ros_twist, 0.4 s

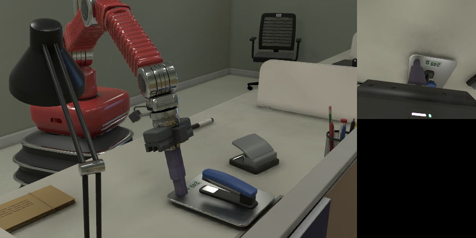R 655 -488 33, 24 -6 -97, 25 97 0, 0. Camera 977 -1303 502, -35 88 -31, 93 37 -1

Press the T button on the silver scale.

twist: {linear: {x: 0.034, y: 0.019, z: 0.164}, angular: {x: 0.00, y: 0.00, z: 0.00}}
gripper: {position: 0.000}
